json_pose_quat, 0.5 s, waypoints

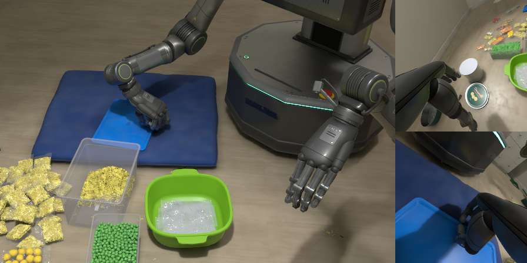R 487 -304 35, 1 -1 -100, -52 85 -2, 0, tips 21 41 128, 22 66 130, 8 52 77, -12 51 69, -25 49 62. L 659 380 356, 0 0 -100, -100 0 0, 114, tips 18 13 147, 25 -124 148, 5 -125 149, -15 -125 145, -33 -123 122. Camera 1468 729 1151, -60 -51 -62, -67 74 4
{"right": {"position": [0.487, -0.304, 0.035], "rotation": [0.005, -0.269, 0.963, -0.006], "gripper": 0.000, "thumb": [0.021, 0.041, 0.128], "index": [0.022, 0.066, 0.130], "middle": [0.008, 0.052, 0.077], "ring": [-0.012, 0.051, 0.069], "little": [-0.025, 0.049, 0.062]}, "left": {"position": [0.659, 0.380, 0.356], "rotation": [0.001, -0.707, 0.708, 0.001], "gripper": 0.114, "thumb": [0.018, 0.013, 0.147], "index": [0.025, -0.124, 0.148], "middle": [0.005, -0.125, 0.149], "ring": [-0.015, -0.125, 0.145], "little": [-0.033, -0.123, 0.122]}}

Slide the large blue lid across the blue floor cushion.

{"right": {"position": [0.487, -0.304, 0.036], "rotation": [0.005, -0.270, 0.963, -0.007], "gripper": 0.003, "thumb": [0.021, 0.039, 0.128], "index": [0.022, 0.068, 0.130], "ring": [-0.012, 0.050, 0.068], "little": [-0.025, 0.049, 0.063]}, "left": {"middle": [0.005, -0.124, 0.149]}}
